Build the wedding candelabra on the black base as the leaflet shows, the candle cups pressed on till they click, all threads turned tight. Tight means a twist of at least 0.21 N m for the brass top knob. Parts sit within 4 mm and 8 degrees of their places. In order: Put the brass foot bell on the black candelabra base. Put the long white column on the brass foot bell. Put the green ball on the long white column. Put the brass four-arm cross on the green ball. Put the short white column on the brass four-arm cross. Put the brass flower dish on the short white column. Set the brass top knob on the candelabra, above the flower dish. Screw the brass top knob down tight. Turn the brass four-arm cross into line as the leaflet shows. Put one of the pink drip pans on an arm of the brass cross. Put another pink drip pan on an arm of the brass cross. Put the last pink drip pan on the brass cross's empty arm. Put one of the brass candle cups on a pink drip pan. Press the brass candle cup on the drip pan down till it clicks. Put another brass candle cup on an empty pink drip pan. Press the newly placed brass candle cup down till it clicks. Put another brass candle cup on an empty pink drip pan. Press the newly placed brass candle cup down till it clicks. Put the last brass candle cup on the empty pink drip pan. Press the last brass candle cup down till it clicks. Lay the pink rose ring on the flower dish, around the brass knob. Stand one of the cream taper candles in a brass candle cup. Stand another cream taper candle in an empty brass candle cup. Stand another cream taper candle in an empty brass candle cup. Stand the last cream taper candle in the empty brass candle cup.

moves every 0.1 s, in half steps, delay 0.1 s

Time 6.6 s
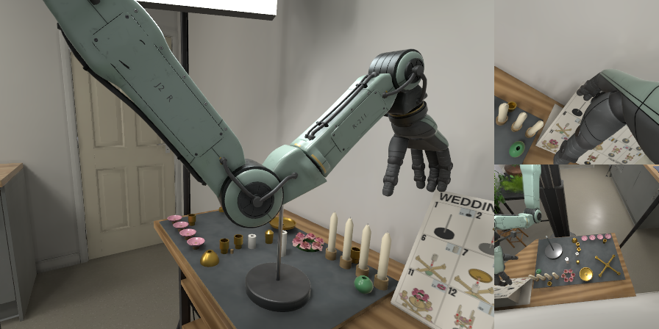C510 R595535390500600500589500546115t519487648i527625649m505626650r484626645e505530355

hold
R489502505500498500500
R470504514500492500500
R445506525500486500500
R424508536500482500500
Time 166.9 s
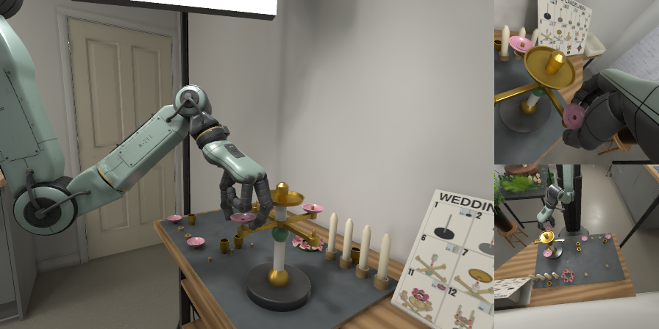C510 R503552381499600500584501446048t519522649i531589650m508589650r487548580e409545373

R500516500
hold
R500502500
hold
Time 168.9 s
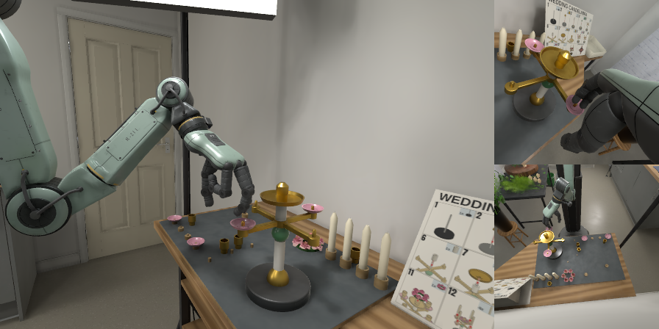C510 R491547390501600500586500449065t519514649i531598650m508598650r487548580e403545374

R464544583500492502500
R466546581500492502500
R467552577502492500500
R467558575502494500500
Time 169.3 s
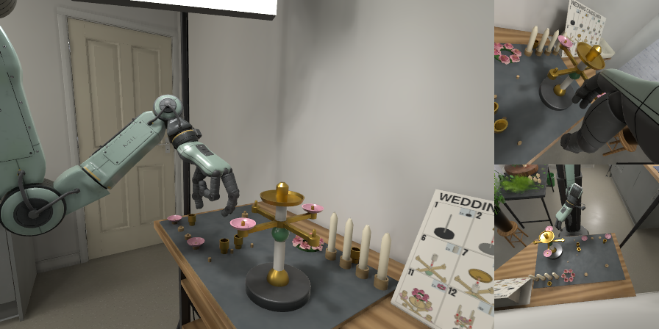C510 R483556408500600499589500454065t519514649i531598650m508598650r487548580e398546375

R467562573502494502500
R469562571502494502500
R469562571
R469562571502496500500
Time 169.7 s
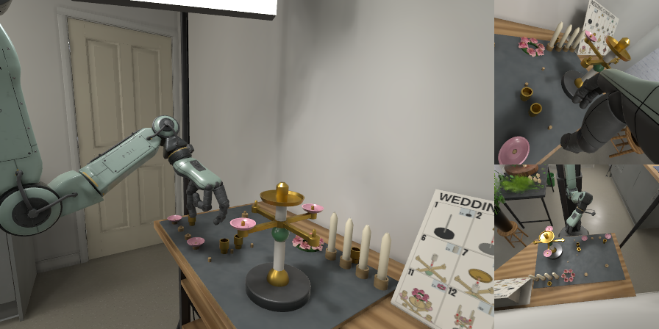C510 R476569424500600500591500458065t519514649i531598650m508598650r487548580e395546374

R470566566502494500500
R471566558502494502500
R479556539
R486544518
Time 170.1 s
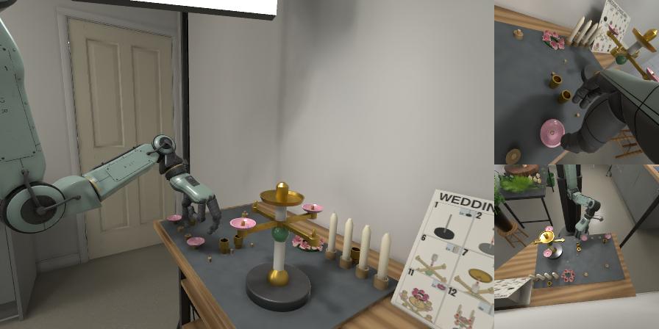C510 R469584439500600500592500461065t519514649i531598650m508598650r487548580e394546376

R493524505
R498508500
hold
hold
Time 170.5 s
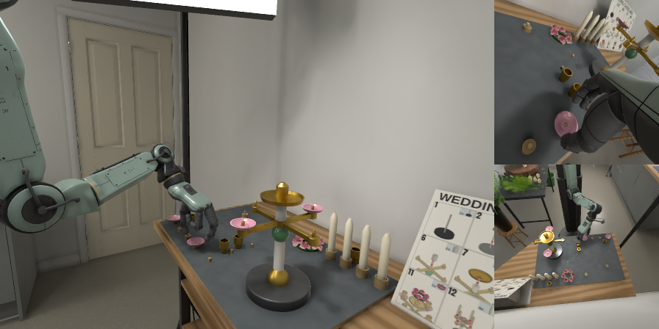C510 R467590441500600500592500461065t519514649i531598650m508598650r487548580e394546376

R498514502
R495530505500498498500
R493536505
R492532503t500503500i500498500m500498500
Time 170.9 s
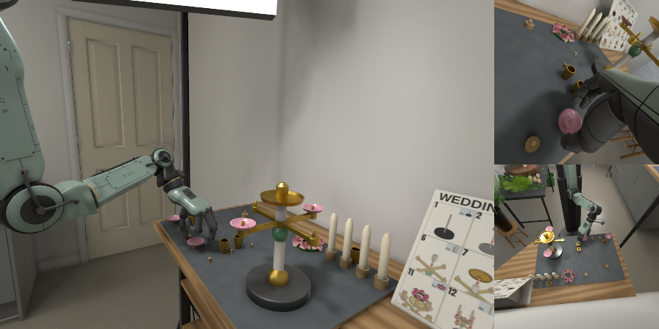C510 R467594442500600500593500462065t519514649i531598650m508598650r487548580e393546376

R496522501t500506500i500495500m500495500
R498510500m500495500
Rt500504500i500495500m500495500
Rt500504500i500495500m500495500
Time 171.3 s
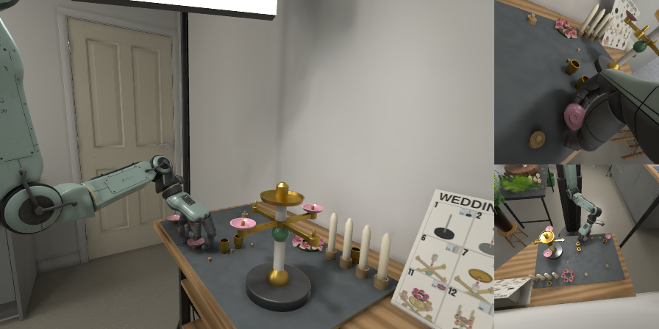C510 R466598442501600500593500462056t519519649i531594650m508594650r487548580e393546375

Rt500499500i500499500m500499500
Rt500502500i500499500m500499500r500500499
Rt500501500i500498500m500499500r499500500
Ri500499500r499500500
Rt500502500i500498500m500498500r500500499
Rm500499500r501500500
hold
Rr500500501
R500498500
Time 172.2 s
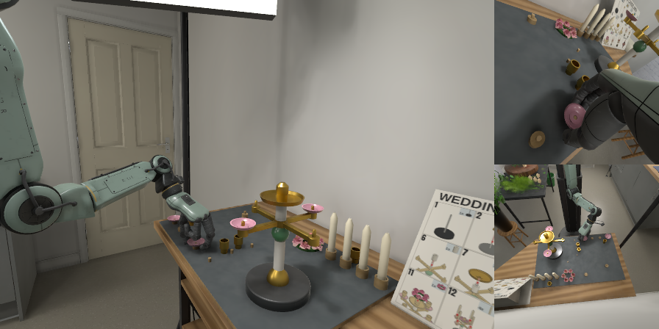C510 R466598442500600500593500462047t519523649i531589650m508589650r487548579e393546375

R500478500
R504456498498498500500
R517438488500488500500
R531428476500478500500
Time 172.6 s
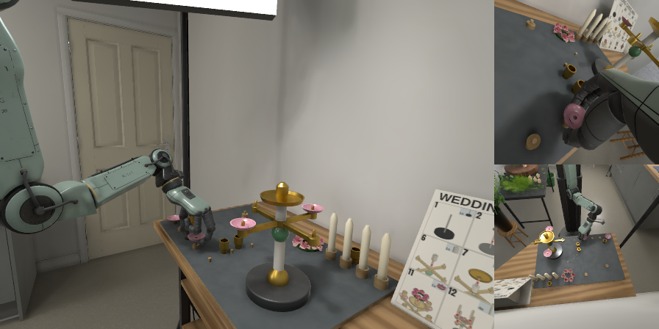C510 R466591442500600500593500464047t519523649i531589650m508589650r486548580e393546376

R542420466500470500500
R550414463500466500500
R551414461500464500500
R550414463500464500500
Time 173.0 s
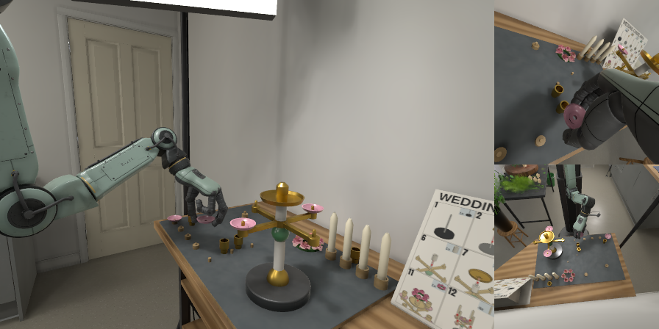C510 R476573434500600500599500487047t519523649i531589650m508589650r486548580e393547373

R552414463500464498500
R556418465498464498500
R567428469498464500500
R578442476500464500500
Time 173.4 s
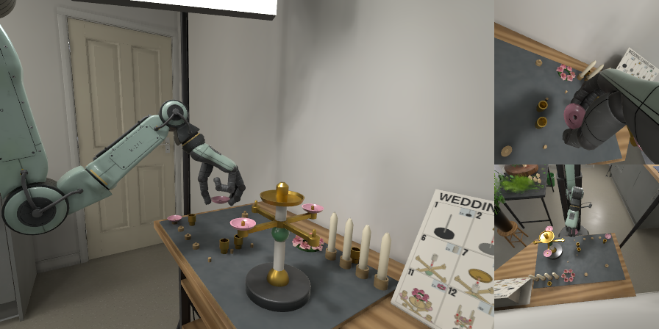C510 R488555427500600500599500515047t519523649i531589650m508589650r486548580e399546375

R587464469500464498500
R590482460500466498500
R574492462500472500500
R551496471500480500500
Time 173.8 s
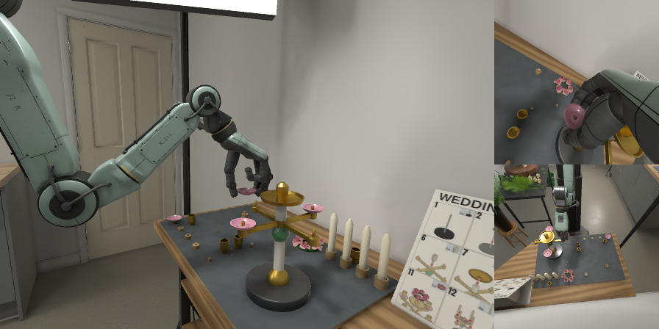C510 R507548419500600500591500541047t519523649i531589650m508589650r486548580e415543378

R524498485
R505500495500498498500
hold
hold
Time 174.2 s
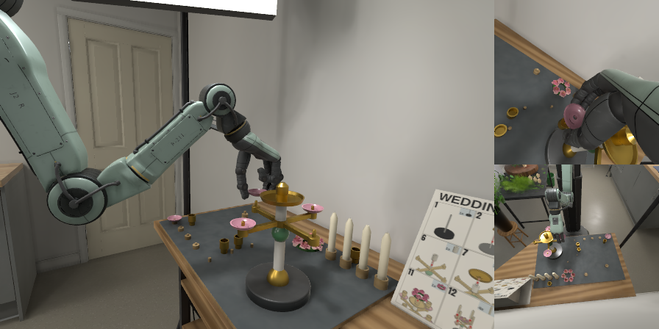C510 R512548416500600500588500547047t519523649i531589650m508589650r486548580e421541377

hold
hold
R498510502
R496520502
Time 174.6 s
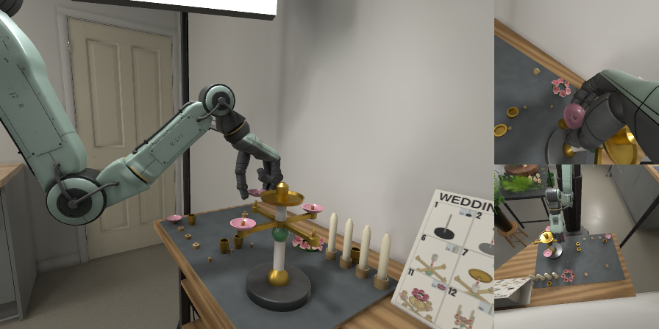C510 R512548416500600500588500547047t519523649i531589650m508589650r486548580e421541377

R498524502
R500524500
R500524500
R500520500
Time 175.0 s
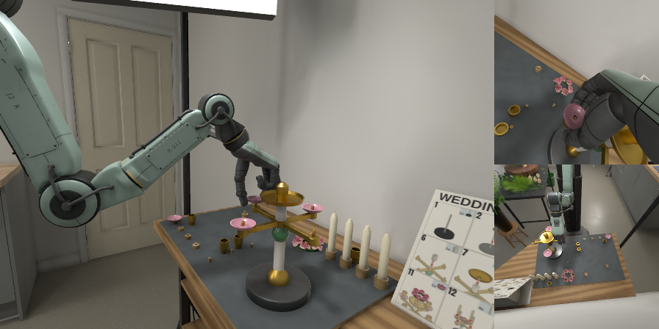C510 R511553417500600500588500547047t519523649i531589650m508589650r486548580e418542376

R500512500
hold
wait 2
Rt500497500i500503500m500503500
R500498500t500494500i500507500m500507500
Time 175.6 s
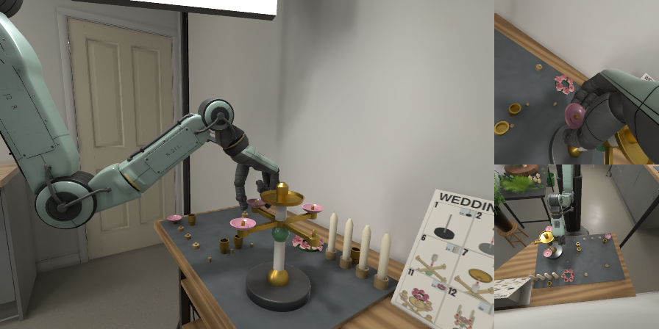C510 R511555417500600500589500547047t519523649i531589650m508589650r486548580e416542376

Rt500494500
R500498500
hold
hold
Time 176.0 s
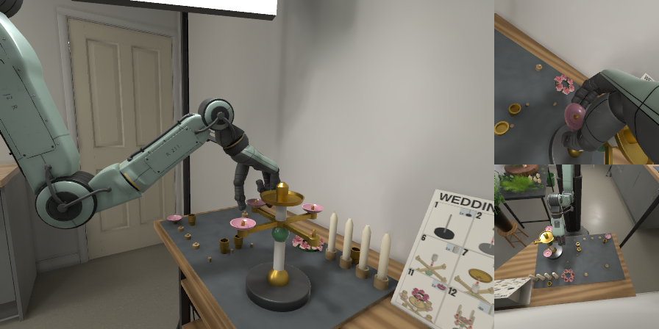C510 R511555417500600500589500547059t519517649i531595650m508596650r486548580e417542376

hold
R495478509
R487460522
R467472541500498500500t500497500i500503500m500503500
R447496557500494500500
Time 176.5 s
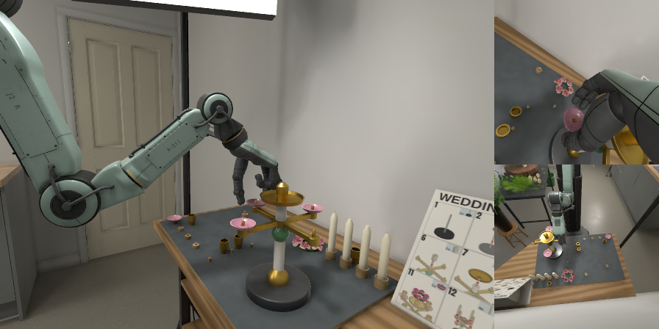C510 R510551419500600500589500546060t519517649i531596650m508596650r486548580e418542377

R434518565500490500500
R428532568500490500500
R426538568500490500500
R426538568500490502500
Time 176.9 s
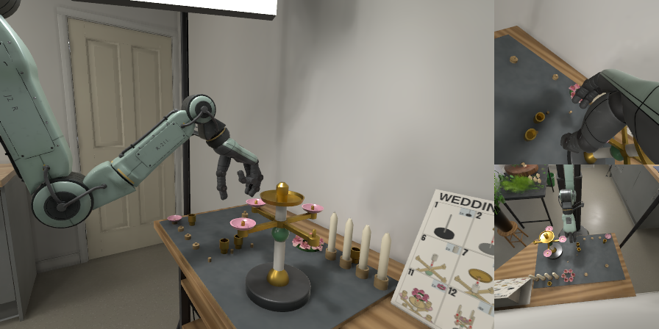C510 R497553432501600500586499551065t519514649i531598650m508599650r486548580e410544379

R426538568502490502500
R426538570502490500500
R426538570500488500500
R428536568500488502500
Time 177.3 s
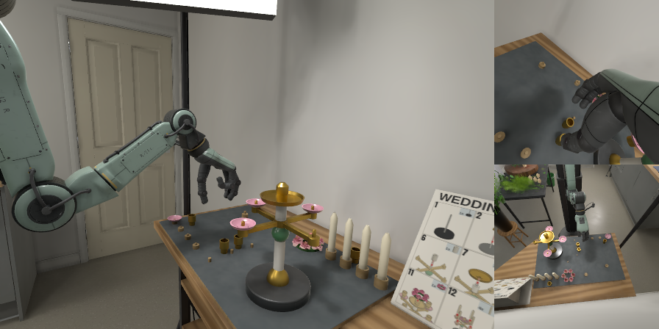C510 R480562448501600500582499558065t519514649i531598650m508599650r486548580e400546377

R428536568502490502500
R428538568502490500500
R426538568502490500500
R426538568502490502500
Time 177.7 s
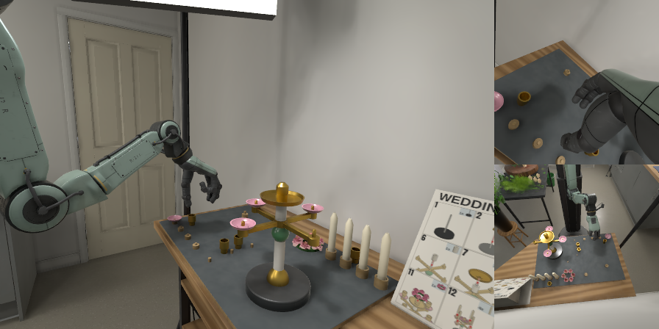C510 R464570463501600499577500564065t519514649i531598650m508599650r486548580e396546377

R428538568500490502500
R428538568500490500500
R430540567502490500500
R435542563502490502500
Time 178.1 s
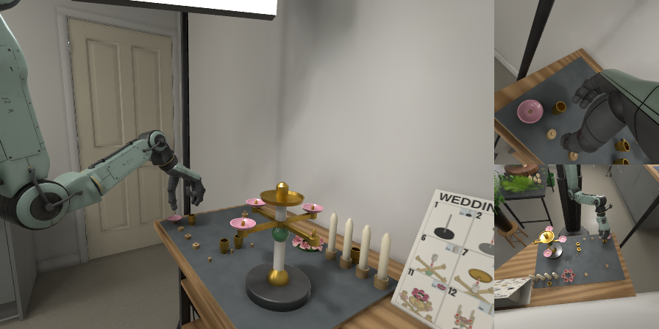C510 R448579478501600499572500570065t519514649i531598650m508599650r486548580e394546379

R453544544
R475542523
R491526507
R500508500
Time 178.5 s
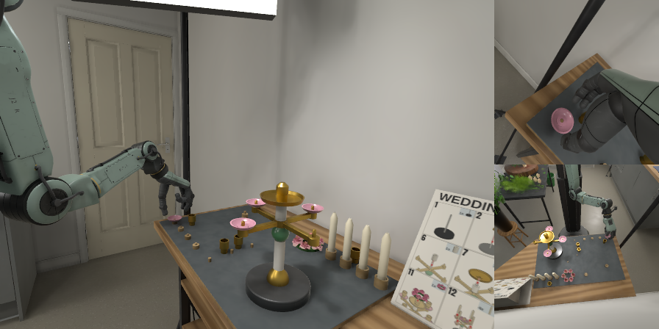C510 R437588488501600499568500573065t519514649i531598650m508599650r486548580e393546383

hold
R500500498500498500500
R500500500
hold
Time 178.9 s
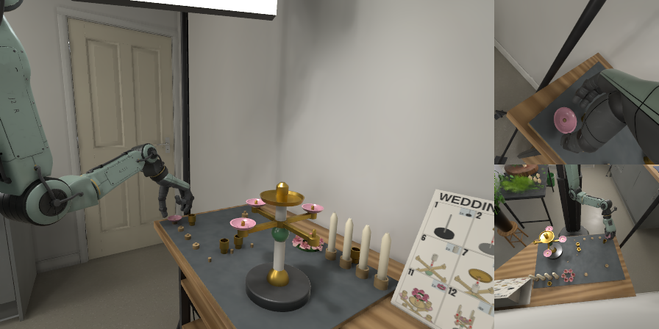C510 R437590488500600500568500573065t519514649i531598650m508599650r486548580e393546382

R500502500
R500516500
R498530502500500502500
R497536504
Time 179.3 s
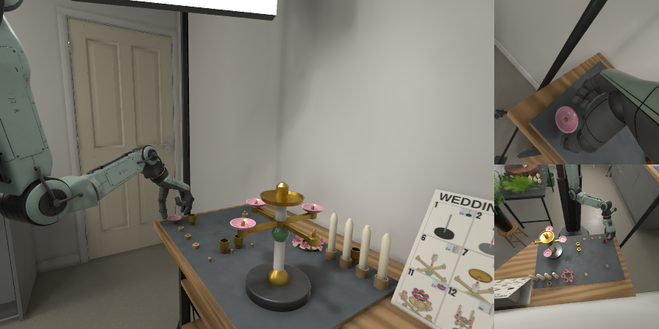C510 R437592488500600500568500573065t519514649i531598650m508599650r486548580e393546382

R495532507t500503500i500498500m500498500
R495520505t500506500i500495500m500495500
R498510502m500495500
Rt500504500i500495500m500495500
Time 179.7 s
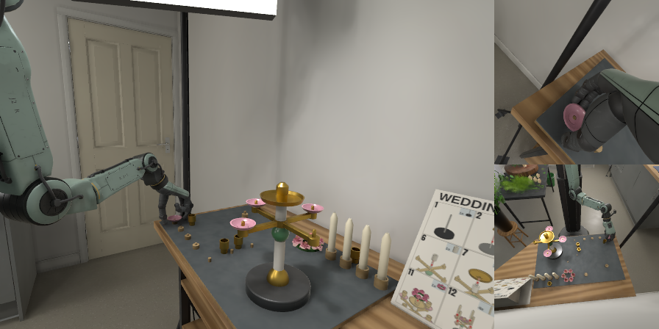C510 R436598490500600500568500573059t519518649i531595650m508596650r486548580e393546382

Rt500504500i500495500m500495500
Rt500500499i500499500m500499500
Rt500502500i500499500m500499500r500500498
Ri500498500m500498500r501500500
Rt500502500i500498500r500500499
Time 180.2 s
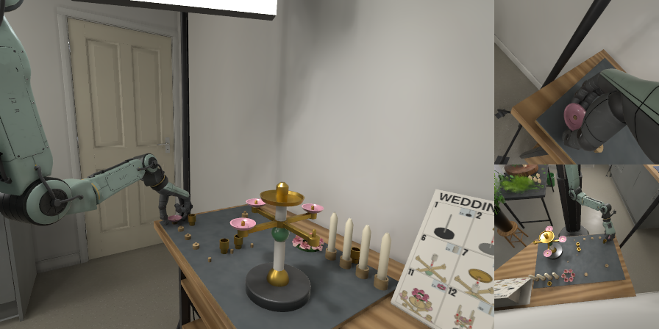C510 R436598490500600500568500573051t519521648i531591650m508591650r486548579e393546382

Rt500502500i500498500r500500499
Rt500501500r500500501
hold
hold
R500478498
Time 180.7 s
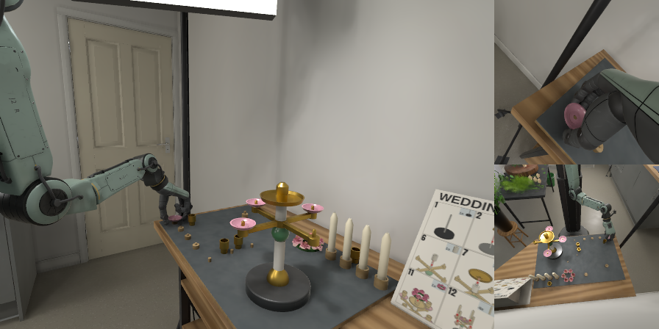C510 R436598490500600500568500573047t519523649i531589650m508589650r487548580e393546382

R503456496
R520448479
R537448461
R553448445
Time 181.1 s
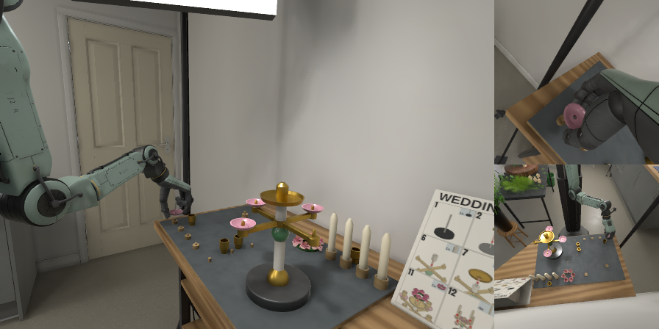C510 R439589486500600500568500573047t519523649i531589650m508589650r487548580e393546382

R561448438
R562448436500500500500
R562448436
R561448438
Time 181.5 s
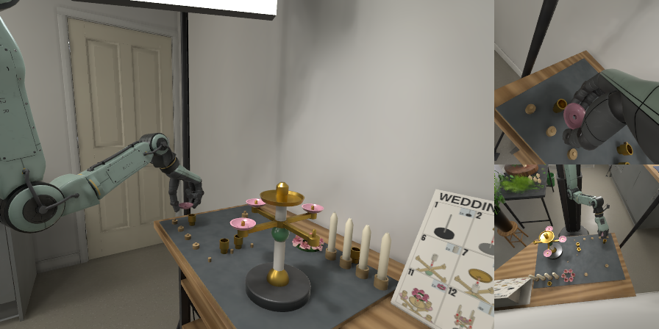C510 R452577473499600501568500574047t519523649i531589650m508589650r487548580e393546376

R561448438
R562448436
R564448435
R563448438
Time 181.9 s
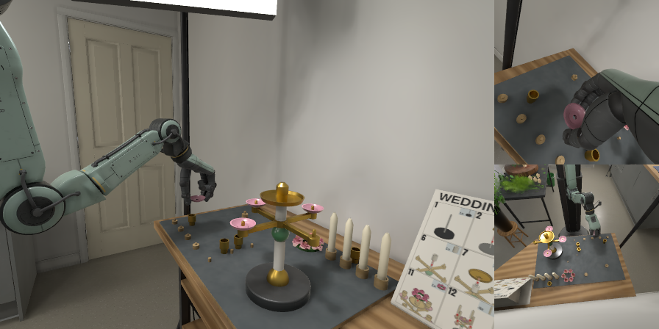C510 R465566458499600501568500574047t519523649i531589650m508589650r487548580e395546375

R563448438
R562448436
R562448436
R563448438
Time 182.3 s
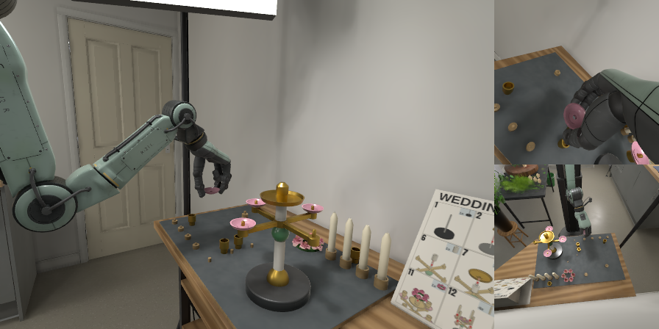C510 R479554444500600501568500574047t519523649i531589650m508589650r487548580e402545377

R563448438
R562446436
R562446436
R561448438
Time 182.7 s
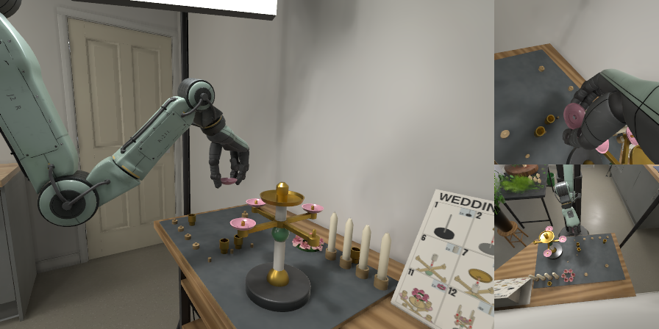C510 R493543430500600501568500574047t519523649i531589650m508589650r487548580e415543379

R561448438
R562448436
R562450436
R564458431
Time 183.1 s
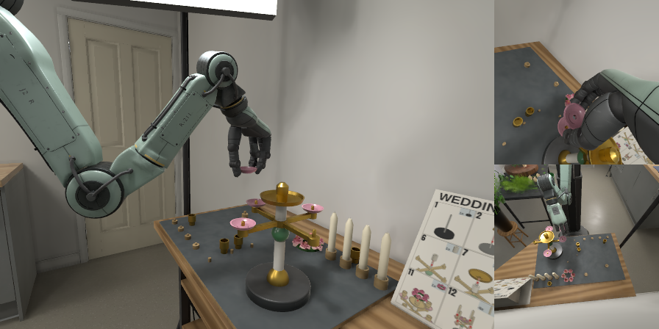C510 R506531416499600501568500574047t519523649i531589650m508589650r487548580e430537377

R566468429
R567482427
R567496423
R565510423
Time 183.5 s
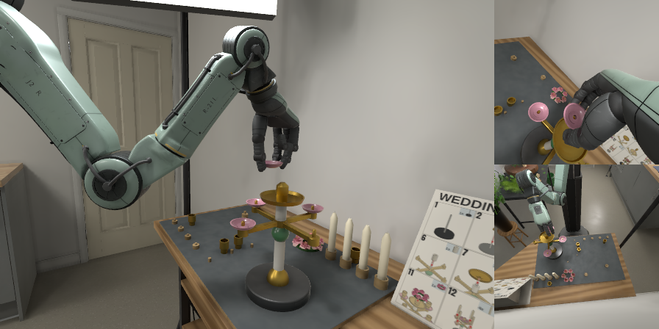C510 R521525400499600501568500574047t519523649i531589650m508589650r487548580e444530371

R563520425
R559532426
R551546429
R536564437
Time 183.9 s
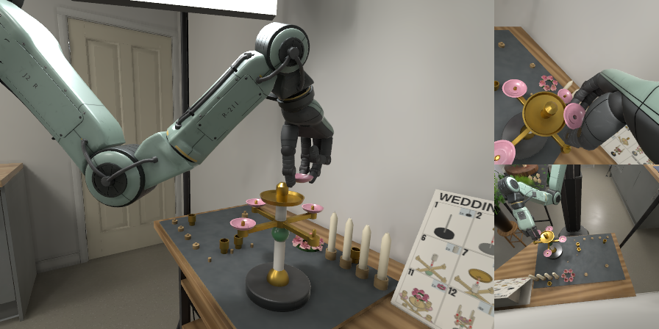C510 R535531383499600501568500574047t519523649i531589650m508589650r487548580e450526363

R522576449
R510570465
R503552477
R501528490
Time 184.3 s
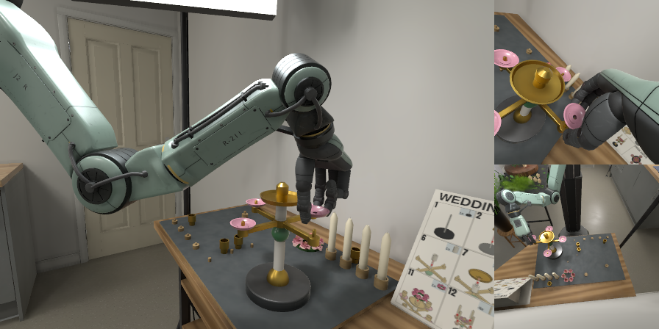C510 R539546372499600501568500574047t519523649i531589650m508589650r487548580e448527358

hold
hold
hold
R498508500
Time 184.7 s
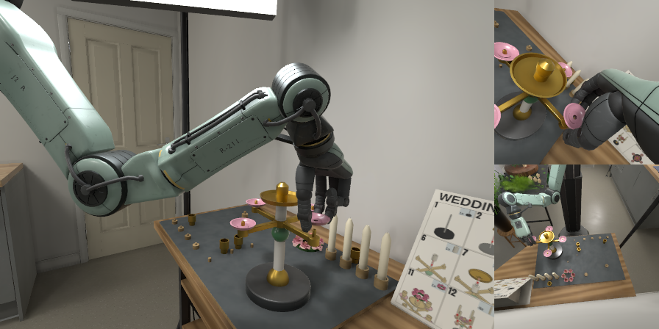C510 R539548372499600500568500574047t519523649i531589650m508589650r487548580e446528358

R498518500
R498524500
R498524500
R500522500
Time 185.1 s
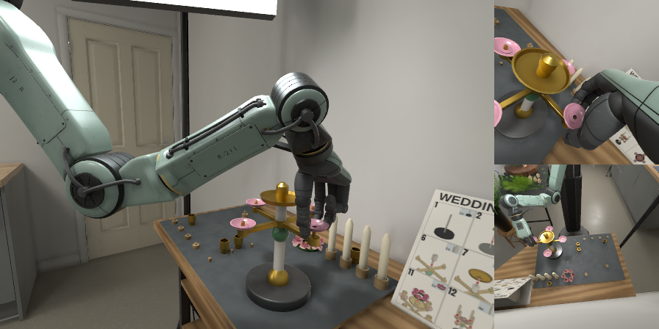C510 R539552372499600500568500574047t519523649i531589650m508589650r487548580e445529358

R500520500
R500512500
hold
hold
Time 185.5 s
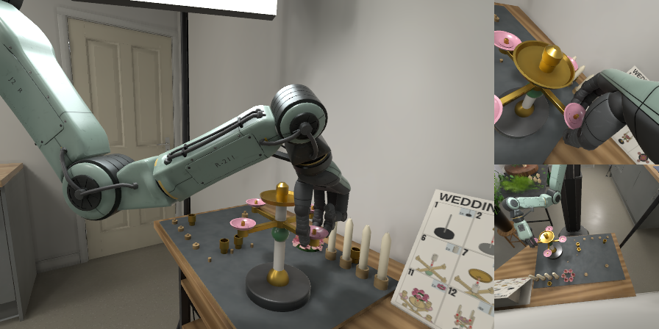C510 R539555371499600500568500574047t519523649i531589650m508589650r487548580e444530358

Rt500499500i500502500m500502500
R500496500t500495500i500505500m500505500
Rt500494500i500507500m500506500
Rt500495500i500505500
hold
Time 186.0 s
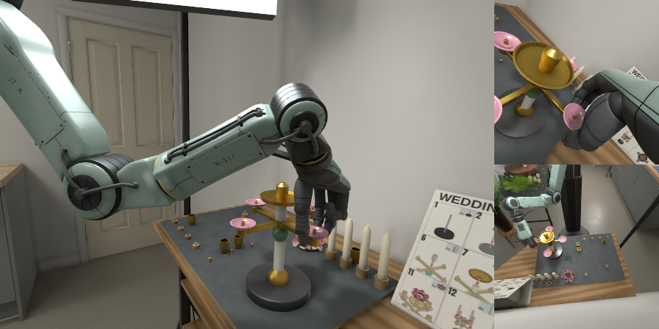C510 R539555371499600500568500574057t519518649i531594650m508594650r487548580e444530358

Rm500501500
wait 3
R500478502
R499454504t500502500i500498500m500498500
R499438520t500505500i500495500m500495500
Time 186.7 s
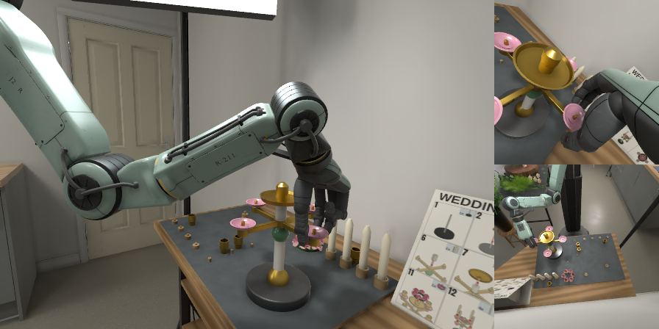C510 R539553372500600500568500573060t519517649i531595650m508596650r487548580e444529358

R497434541t500505500i500495500m500495500
R496432561t500505500i500495500m500495500
R493434573500500500500t500504500i500495500m500495500
R490436580t500504500
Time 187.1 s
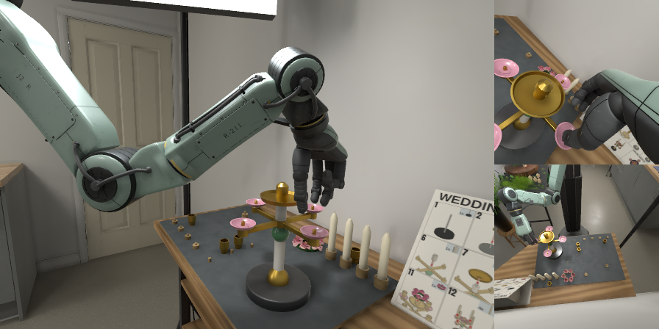C510 R538539380500600500568500573050t519522649i531590650m508590650r487548580e449527361

R486440582t500502500i500498500m500498500r500500499
R476456584r499500500
R467472587t500501500
R452498585
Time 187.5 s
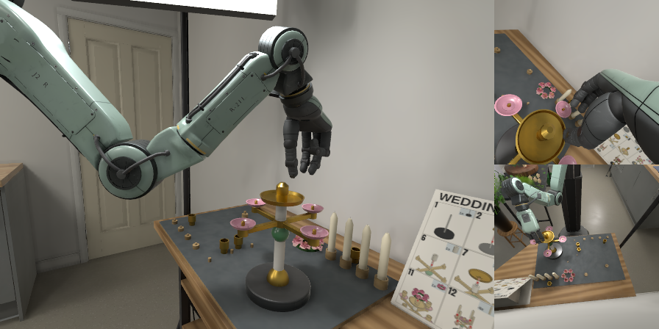C510 R535526398500600500568500573043t520525649i531587650m508587650r487548579e452524369

R442518580
R437534573r501500500
R436540569
R438544566
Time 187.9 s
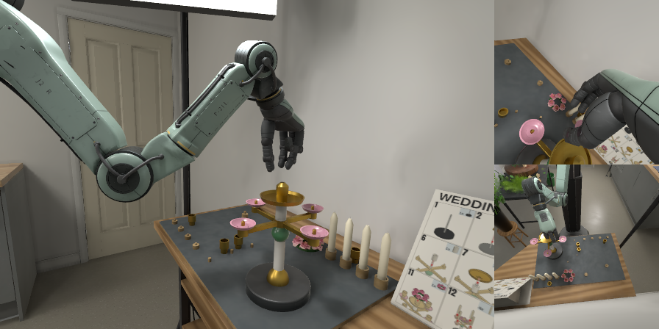C510 R523529416500600500568500573042t520526649i531587650m508587650r486548580e444530378

R438544566
R436544567
R434544567
R436542567
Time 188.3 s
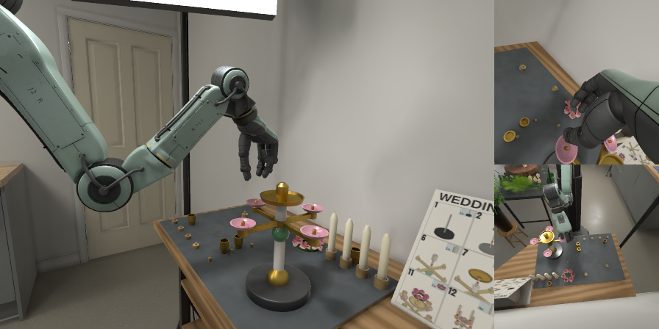C510 R509539431500600500568500573042t520526649i531587650m508587650r487548580e430536382

R436542565
R436544565
R436544567
R436544567
